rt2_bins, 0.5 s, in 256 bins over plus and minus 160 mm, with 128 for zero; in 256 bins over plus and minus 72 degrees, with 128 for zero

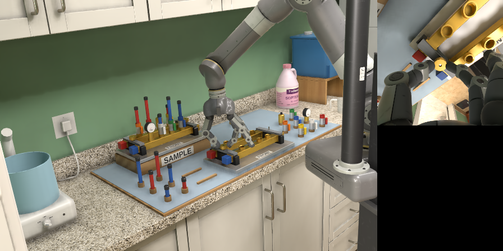R 405 349 978, -2 -5 -100, -34 -94 5, 21, tips 0 -23 175, 30 94 176, 0 22 177, -30 100 175. Camera -887 789 1502, 92 -23 -31, -27 -96 -9

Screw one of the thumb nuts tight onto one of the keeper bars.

0 128 128 128 127 128 137 206 128 117 132 128 128 128 128 146 134 128 128 128
